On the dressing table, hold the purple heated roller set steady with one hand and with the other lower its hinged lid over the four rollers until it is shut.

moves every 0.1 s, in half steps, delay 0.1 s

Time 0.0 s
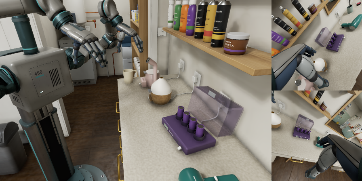C528 R463545393501600500597499477093t515490622i521603619m504605623r487605619l472601598e367514350 L497554462500600500403500523093t515510622i521397619m504395623r487394619l472398598e460556540

hold
Lm500501500
Li498500500m500515501r500508502l500502501
Li496500500m500539494r500536501l501519507
Li495500500m501557477r501558485l504543503
Lm502550466r503560464l508560482
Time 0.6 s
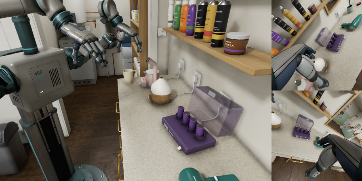C528 R463545393501600500597499477093t515490622i521603619m504605623r487605619l472601598e367514350 L497554462500600500403500523085t515510622i518397619m504423621r487418622l472410603e460556540

Lm502529471r504538462l509548467
Lr503515473l506525471
Lm501503494r501504488l503506487
Lr500501495
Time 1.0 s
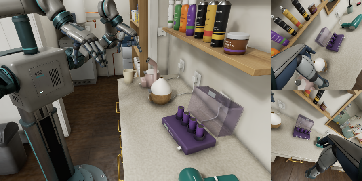C528 R463545393501600500597499477093t515490622i521603619m504605623r487605619l472601598e367514350 L497554462500600500403500523065t515510622i516397619m506463589r491468582l481467575e460556540

R500504500 L500504500l501501497
R500516500e500516500 L500516500r500501498e500516500
R500530500e500532500 L500530500e500532500
R500544500e500542500 L500544500e500542500
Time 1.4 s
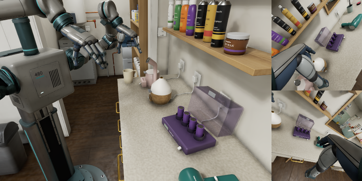C528 R463548393501600500597499477093t515490622i521603619m504605623r487605619l472601598e367515350 L497557462500600500403500523065t515510622i516397619m507463587r491469579l481468571e460558540

R502552499e499544498 L502552499r500500499e499548502
R500550500e499544498 L500550500e499546502
R500544500e500542500 L500544500e500544500
R500540500e500540500 L500538500e500540500
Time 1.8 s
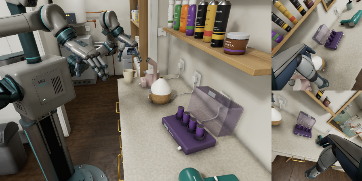C528 R463559393501600500597499477093t515490622i521603619m504605623r487605619l472601598e367525349 L497568462500600500403500523065t515510622i516397619m507463587r491469578l481468571e459568540

R500538500e500540500 L500538500e500538500
R500538500e500540500 L500538500e500540500
R500538500e500540500 L500538500e500538500
R500540500e500540500 L500540500e500540500
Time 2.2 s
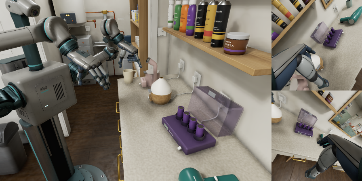C528 R463569393501600500597499477093t515490622i521603619m504605623r487605619l472601598e367536349 L497578462500600500403500523065t515510622i516397619m507463587r491469578l481468571e459579540

R500534500e501540502 L500532500e501536498
R500520500e501530502 L500520500e503524497
hold
hold
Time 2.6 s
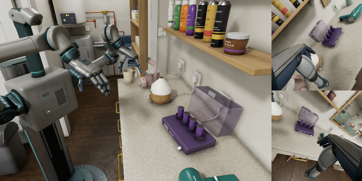C528 R463573393501600500597499477093t515490622i521603619m504605623r487605619l472601598e368542350 L497582462500600500403500523065t515510622i516397619m507463587r491469578l481468571e460584540

hold
hold
hold
R523512493503502497500t500505500i500496501m500495500r500495500l500497502 L524500489494496500500t500489500i499509503
R546524487508506493500 L550498477487490500500t500488500i499511503
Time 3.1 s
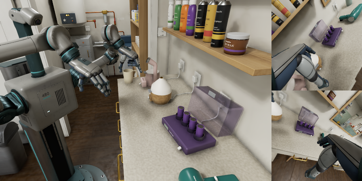C528 R463573393501600500597499477093t515490622i521603619m504605623r487605619l472601598e368542350 L497582462500600500403500523065t515510622i516397619m507463587r491469578l481468571e460584540

R571538479512510492500i500497501m500495500r500496500l500497502 L573498466484486501500t500489500i499511503
R587546477516512489500t500503500m500497500r500497500l500498501e550522492 L590496457479482500500t500489500i500511502
R593550475517512487500e555528490 L597496453477480500500t500489500i500512502
R595552474517512487500t501500500i500501500m500499500e556530492 L599496452475480499500t500490500i500512501
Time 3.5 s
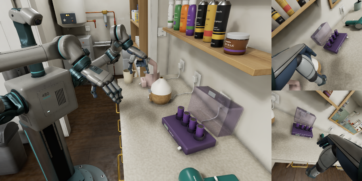C528 R480582389508599510595496469088t515496622i521600620m504599623r488599620l472598601e379546348 L514581454500599486401501511041t515494622i515412622m507463587r491469578l481468571e465579534

R593552475517512487500t500507501i500498501m500498500e555530496 L597498453475480499500t500493500i500511500
R595554474517512487500t500501500m500499500e556532498 L597498455475480499500t500495500i500510500
R593556475517512487500t500506500i500497501m500498500e554534501 L597500455475480499500t500495500i500510500
R591556475517512487500t500497499i500499500m500501500e556538505 L597502453474480497500t500494500i500505500
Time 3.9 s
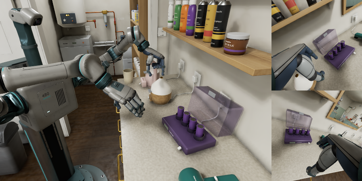C528 R499592384516597520592492462083t515500623i521598621m504598623r488598620l472597601e388551348 L533580444502596471400501497026t515485622i515425623m507463587r491469578l481468571e469575527

R591558475516514485500m500501500e556542506 L597504453476478497500t500493500i500506500
R589558476516514485500 L597504453477478499500t500492500
R587560477517512487500 L597506453475480499500t500491500
R587562477517512487500 L597508453475480499500t500492498i501510499m500501498r500500498l501500499e526502434
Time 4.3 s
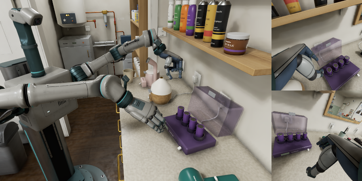C528 R519604379527591530587490452085t515497622i521597621m504598623r488598620l472597601e401560349 L554581433508589456402500482015t515478622i515433623m507463587r491469578l481468571e475571515

R586566479516514485500 L597512453475480499500t500496500i500501500m500500499r500500499l501500500e528506425
R584568480516514485500 L596516451475478499500t500499500i500498500e524510418
R575564480517512487500 L587518456477480499500
R564560483516510489500 L578522460480482497500
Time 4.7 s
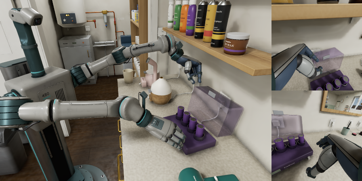C528 R540620374540583539581489442086t515497622i521597621m504598623r488598620l472597601e417577356 L578583422516579440406494466007t515471622i515435623m507464586r491469578l482468570e482572494

R547548488512508490500 L561520472485486498500
R533536492508506491500 L540516480489490499500
R517518495503504495500 L520508490493494498500
hold
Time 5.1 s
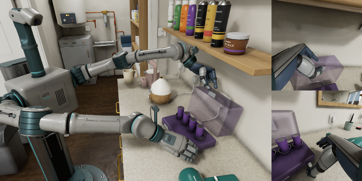C528 R549629372546578543577489437086t515497622i521597621m504598623r488598620l472597601e422586361 L589587416522573435409491459007t515471622i515434623m507463586r491469578l482468571e483575481

L501500502
hold
R502502501t500506500i500495501m500495500r500496500l500499501 L499502498t500495500i501505499
R505512511 L496508495
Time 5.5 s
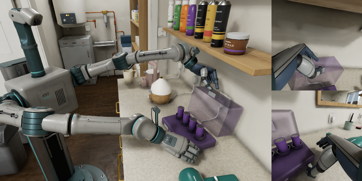C528 R550629371547577543577489437086t515497622i521597621m504598623r488598620l472597601e422586361 L589587416523572434409491459007t515471622i515434623m507463586r491469578l482468571e483575482

R508520521500502500500m500495500r500496500l500498501 L492514494498498501500t500495500i500502500
R511526524t500504500i500493501m500495500r500496500l501497501 L492520494t500495500i499498501
R513526521t500504500i500489501m500495500r500496500l501496502 L493522496500498500500
R509522516t500504500m500495500r500496500l500498501 L495520497t499499500i500502500
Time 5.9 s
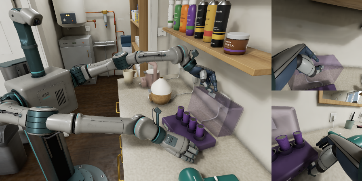C528 R551633375547577542576489436074t515503622i521591622m504592623r488593620l472595602e424588365 L588590415524571434410491458000t515465622i516437622m507464586r491469578l482468571e484575484

R505516511t500503500i500493500m500495500r500496500 L498514499t500501499i501504499
R504510507t500503500i500499500m500495500r500496500l500497501 Li501505499
Rm500495500r500496500l500496501 Lt500501500
Rt500498500m500495500r500496500 Li499496501
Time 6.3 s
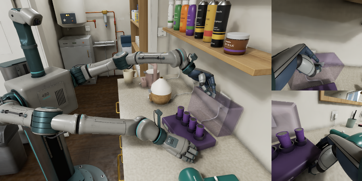C528 R553636377547577542576489436063t515507622i521585623m504585623r488588620l472591603e425590368 L587593414524572435410491457000t515465621i516441622m507463586r491469578l482468571e484575486

Rm500495500r500496500l500501500 Lt500501500
Rm500495500r500496500l500503499 Li500497501
Rm500495500r500496500l500502500 Li501504499
Rm500495500r500496500l500498501
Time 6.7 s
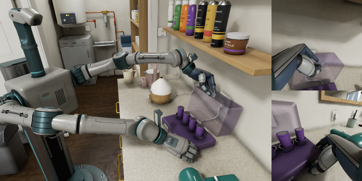C528 R553637377547577542576489436062t515505622i521586623m504580623r488583620l472591604e425590368 L587593414524572435410491457001t515466622i516437622m507463586r491469578l482468571e484575486

Rt500499500m500495500r500495500l500496501
Rt500501500i500497500m500499499r500494500l500493502 Li499496501
Rt500504500i500495500l501487503 Li499494501
Li499496501
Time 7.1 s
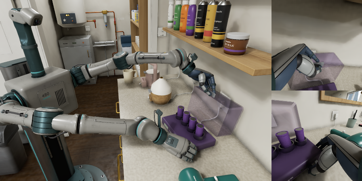C528 R553637377547577542576489436061t515505622i521585623m504576623r488577620l472587605e426590368 L587593414524572435410491457000t515466621i516440622m507463586r491469578l482468571e484575486

Rt500504500i500495500m500499500r500498500 Li500502500
Rt500503500i500495500m500498500r500498500l500496501 Li501504499
Rt501503500i500494500m500497500r500498500 L493500498501502496500i501505499
L486498496501504489500
